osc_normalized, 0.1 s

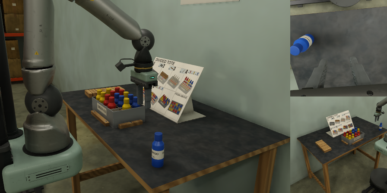R 362 -103 194, 3 1 -100, 0 100 1, 42. Base. Camera -97 -867 482, 50 82 -28, 86 -52 1

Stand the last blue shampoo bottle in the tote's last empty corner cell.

[-0.012, -0.148, -0.025, 0.003, 0.008, 0.000, 0.24, 0.000, 0.000, 0.000]
